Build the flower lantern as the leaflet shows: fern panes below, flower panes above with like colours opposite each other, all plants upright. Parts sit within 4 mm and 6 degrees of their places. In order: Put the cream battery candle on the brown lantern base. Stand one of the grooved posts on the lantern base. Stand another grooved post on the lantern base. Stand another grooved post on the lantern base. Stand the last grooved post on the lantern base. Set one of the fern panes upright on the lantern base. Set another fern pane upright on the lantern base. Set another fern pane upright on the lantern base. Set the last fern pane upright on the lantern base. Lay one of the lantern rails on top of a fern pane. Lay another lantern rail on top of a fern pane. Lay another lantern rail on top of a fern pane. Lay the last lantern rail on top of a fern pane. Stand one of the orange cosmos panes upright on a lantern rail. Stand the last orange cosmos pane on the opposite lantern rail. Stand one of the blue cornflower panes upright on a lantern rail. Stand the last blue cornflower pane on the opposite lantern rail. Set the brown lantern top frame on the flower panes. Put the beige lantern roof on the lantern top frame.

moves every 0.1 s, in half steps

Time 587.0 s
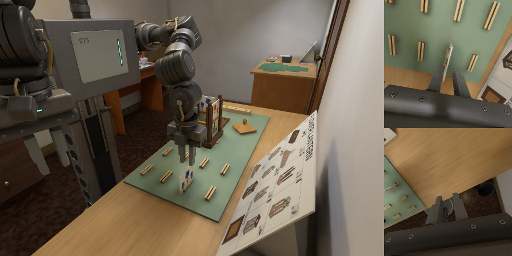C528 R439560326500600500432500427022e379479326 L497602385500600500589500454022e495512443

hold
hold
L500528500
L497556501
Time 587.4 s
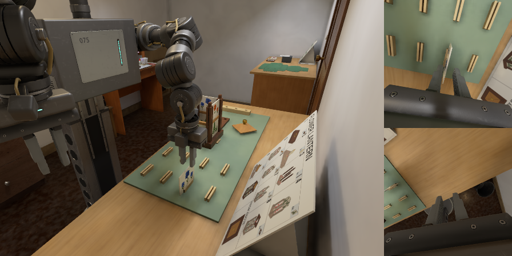C528 R439560326500600500432500427022e379479326 L497605385500600500589500453022e495513443

L496576502
L500572500
L500550500
L500524500
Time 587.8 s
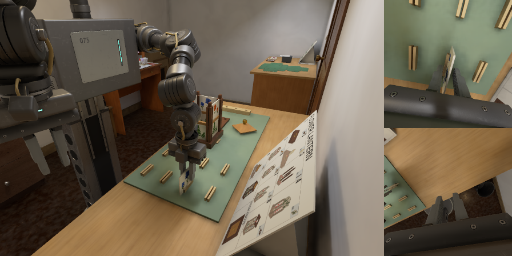C528 R439560326500600500432500427022e379479326 L497617385500600500588500453022e493523442

hold
hold
hold
L500500500500498500478
hold
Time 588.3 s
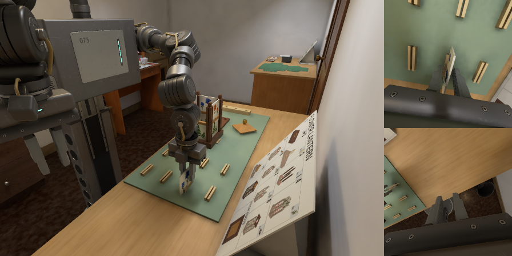C528 R439560326500600500432500427022e379479326 L497617385500600500588500453022e493524442

hold
hold
hold
hold
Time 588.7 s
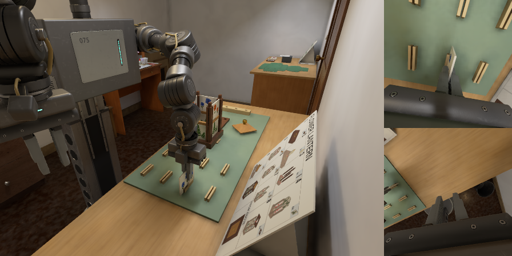C528 R439560326500600500432500427022e379479326 L497617385500600500589500454002e493524442

L500470500e503470502
L500438500500502500500
L502406504500512500500
L501392510500522500500
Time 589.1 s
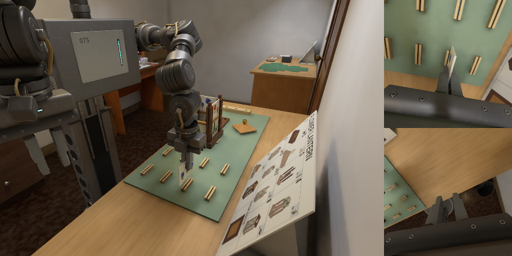C528 R439560326500600500432500427022e379479326 L497605385500600500587500450002e495515443

L504382519500532500500
L503382531500538500500
L507390543500540500500
L508400556502540501500e525410553
